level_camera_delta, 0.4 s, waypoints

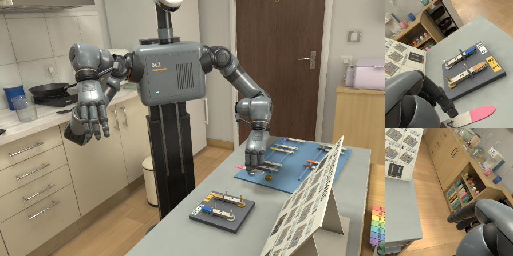R -283 272 807, 0 100 0, 28 0 -96, 96, tips 17 -13 122, 29 106 123, 6 107 125, -18 107 121. L 175 511 941, -3 100 -1, 33 2 94, 3, tips 17 -31 123, 25 -59 125, 6 -44 69, -13 -41 61. Base. Camera 596, -3 34 94, 100 7 0

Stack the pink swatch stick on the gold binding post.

R500500500t500500500 L442500425499496501497t501495499i500504499m500500500r500500500 B500500500
